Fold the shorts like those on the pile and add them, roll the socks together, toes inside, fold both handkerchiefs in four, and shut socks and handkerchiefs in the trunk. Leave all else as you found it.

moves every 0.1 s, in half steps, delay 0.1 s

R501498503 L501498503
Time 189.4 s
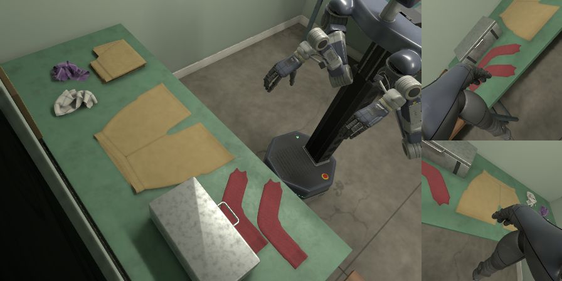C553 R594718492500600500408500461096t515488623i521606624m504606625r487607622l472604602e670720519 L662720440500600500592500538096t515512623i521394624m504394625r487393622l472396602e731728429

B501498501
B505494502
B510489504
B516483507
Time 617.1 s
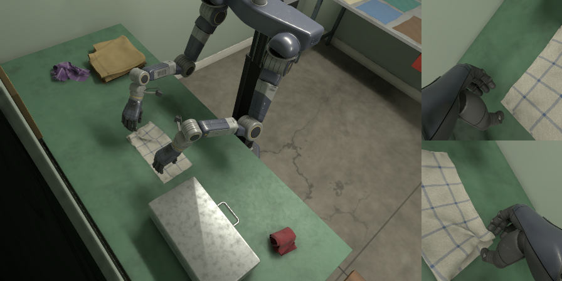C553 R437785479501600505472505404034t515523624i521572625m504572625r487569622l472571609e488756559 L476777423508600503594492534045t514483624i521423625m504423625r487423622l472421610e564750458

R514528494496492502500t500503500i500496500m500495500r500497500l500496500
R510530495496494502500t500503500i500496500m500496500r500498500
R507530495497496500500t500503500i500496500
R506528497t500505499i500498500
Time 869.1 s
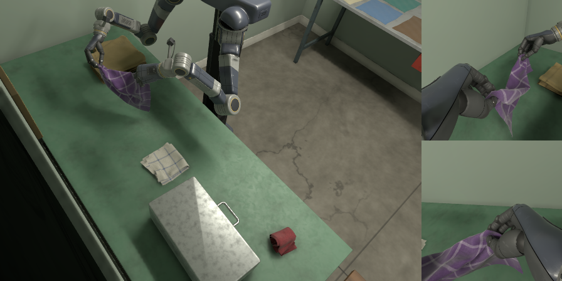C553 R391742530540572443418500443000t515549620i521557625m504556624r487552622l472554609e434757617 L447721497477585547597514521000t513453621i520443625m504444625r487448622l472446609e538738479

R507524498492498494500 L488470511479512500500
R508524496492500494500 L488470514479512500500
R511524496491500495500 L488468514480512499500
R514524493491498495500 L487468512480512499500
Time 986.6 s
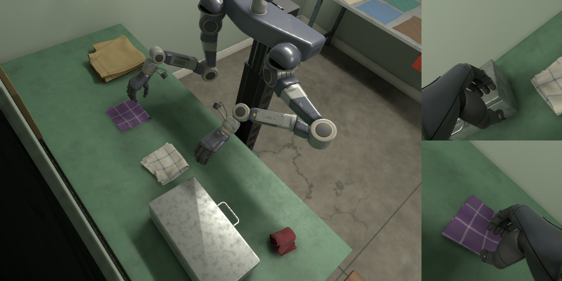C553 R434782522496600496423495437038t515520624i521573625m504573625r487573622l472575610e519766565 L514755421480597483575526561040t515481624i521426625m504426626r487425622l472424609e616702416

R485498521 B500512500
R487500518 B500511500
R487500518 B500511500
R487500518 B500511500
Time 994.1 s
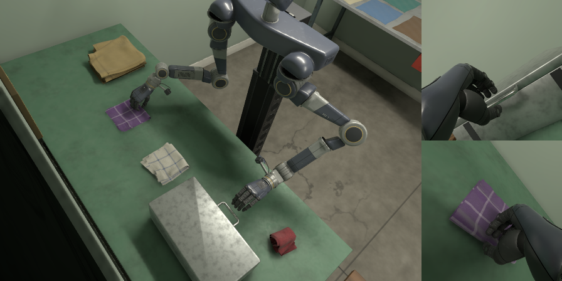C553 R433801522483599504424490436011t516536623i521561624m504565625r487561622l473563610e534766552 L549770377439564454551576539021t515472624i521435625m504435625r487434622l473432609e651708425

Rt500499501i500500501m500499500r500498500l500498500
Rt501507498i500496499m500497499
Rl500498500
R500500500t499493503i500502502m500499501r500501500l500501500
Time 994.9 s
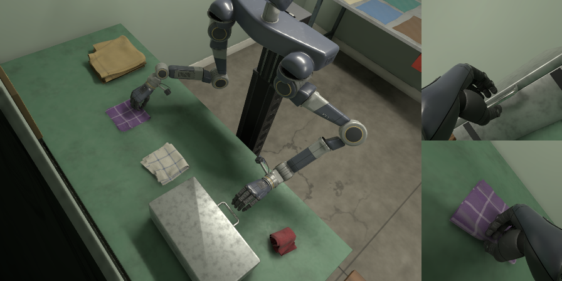C553 R433801522483599504424490436006t515539623i521558624m504562625r487558622l472560610e534766552 L549770377439564454551576539021t515472624i521435625m504435625r487434622l473432609e651708425

Rt500502500i500499500m501500500
Rt501513496i500493498m500498499
Rt500498501i500499501m500498501r500501500l500502500
Rt500498501i500501501m500500501r500499500l500499500
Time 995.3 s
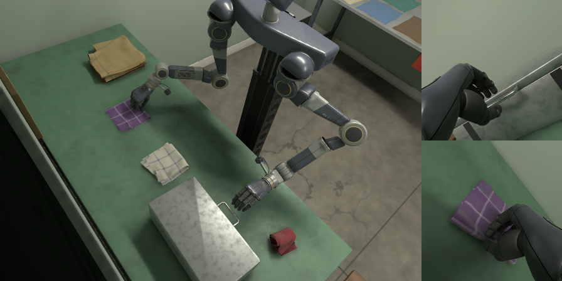C553 R433801522483599504424490436002t516541623i521557624m504561624r487557622l472558610e534766552 L549770377439564454551576539021t515472624i521435625m504435625r487434622l473432609e651708425

Rt500505499i500497499m500499500
Rt501515495i499492497m500496498r500497500l500497500
R499498502t501513495
Rt502518492i499489496m500495498
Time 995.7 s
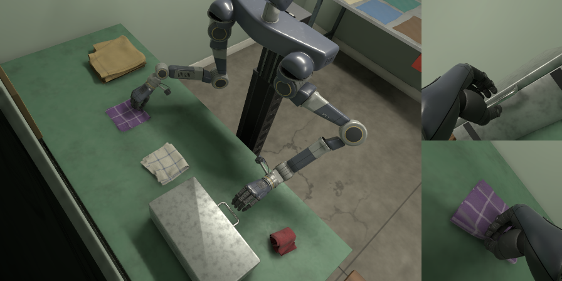C553 R433801522483599504424490436000t515542623i521557625m504559625r487556622l472557610e534766552 L549770377439564454551576539021t515472624i521435625m504435625r487434622l473432609e651708425

Rt503522489i500486495m500494498l500499500
Rt504522489i500486494
Rt504522489i499485494r500499500
Rm501495498l500499500
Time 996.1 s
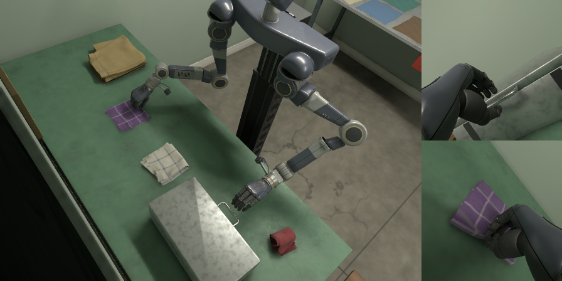C553 R433801522483599504424490436000t515546622i522557625m504556624r487554622l472556610e534766552 L549770377439564454551576539021t515472624i521435625m504435625r487434622l473432609e651708425

hold
Rr500499500
Ri499484494
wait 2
Rt503522489l501499500
hold
R499496502499500502500m500494498
R497486500496500502500i497484493
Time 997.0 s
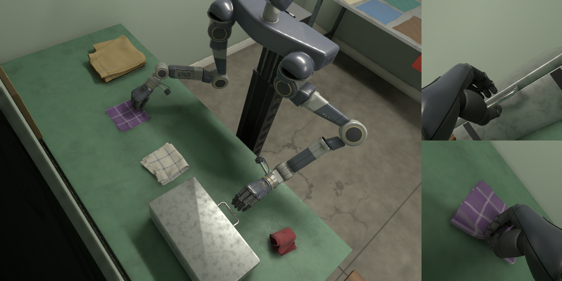C553 R433801522483599504424490436000t515546622i523557626m504556624r487553622l473554610e534766552 L549770377439564454551576539021t515472624i521435625m504435625r487434622l473432609e651708425

R497480500r500499500
R499478502496500502500
R497476500494500501500
R497476500494500501500
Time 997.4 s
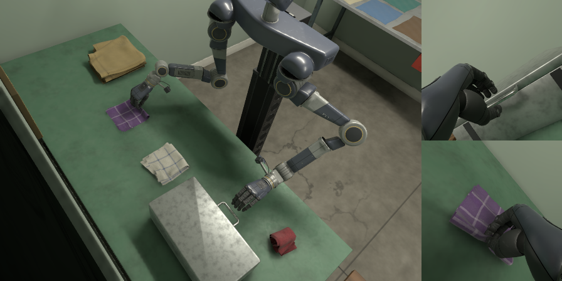C553 R432797521482598501424487436000t514547622i522557626m504556624r487552622l473554610e533766552 L549770377439564454551576539021t515472624i521435625m504435625r487434622l473432609e651708425

R497476500496500502500
R497478500496500502500
R497478500494500501500
R499476502494500501500
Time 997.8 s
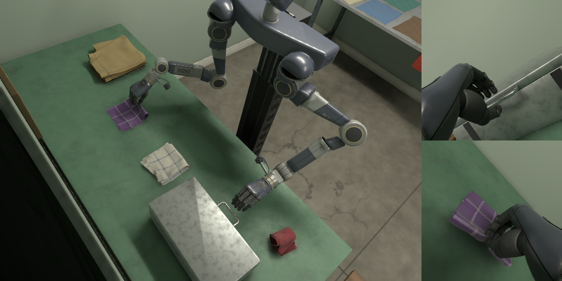C553 R431792520481598498425484436000t514547622i522557626m504556624r487552622l473554610e532766552 L549770377439564454551576539021t515472624i521435625m504435625r487434622l473432609e651708425

R499482502
hold
hold
hold
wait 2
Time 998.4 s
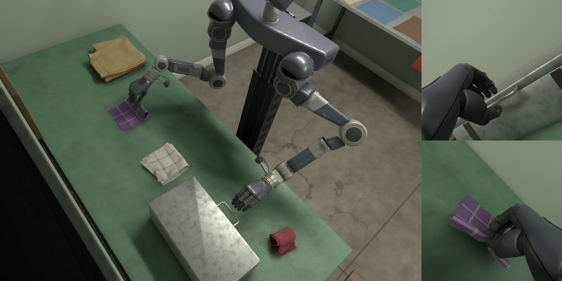C553 R431789520481598496425483437000t514547622i522557626m504556624r487552622l473554610e531766552 L549770377439564454551576539021t515472624i521435625m504435625r487434622l473432609e651708425

R496488499
R493478496497498500500
R490474494
R490474494
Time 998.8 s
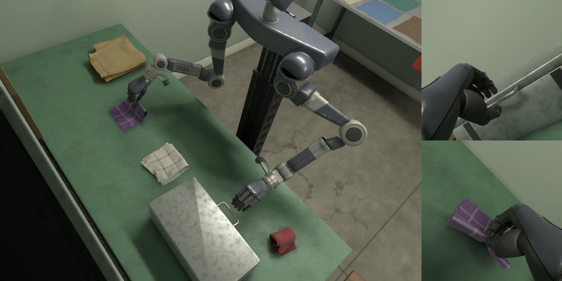C553 R430786519481598495425482436000t514547622i522557626m504556624r487552622l473554610e529766552 L549770377439564454551576539021t515472624i521435625m504435625r487434622l473432609e651708425

R491474492
R491476492498500499500
R488476493
R488476493
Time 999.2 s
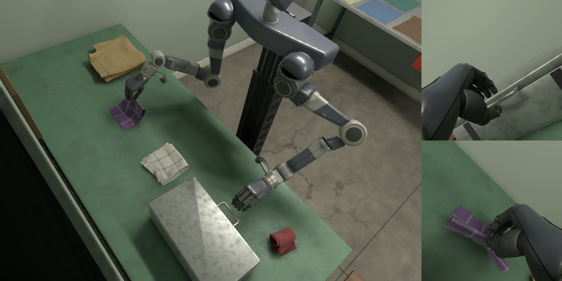C553 R428780517482598494425482436000t514547622i522557626m504556624r487552622l473554610e524766553 L549770377439564454551576539021t515472624i521435625m504435625r487434622l473432609e651708425

R488476493
R491476492500500497500
R488476493
R488476493501500496500
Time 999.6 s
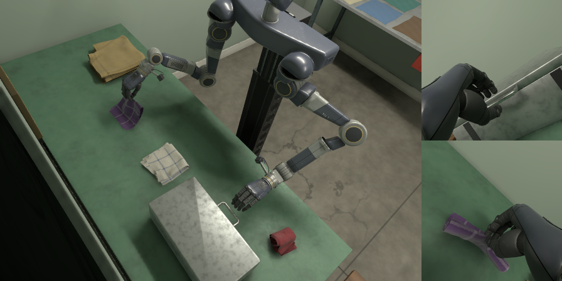C553 R425775515483598494425483436000t514547622i522557626m504556624r487552622l473554610e518766553 L549770377439564454551576539021t515472624i521435625m504435625r487434622l473432609e651708425

R488476490
R488476490503500497500
R486478491503500497500
R486478491501500496500
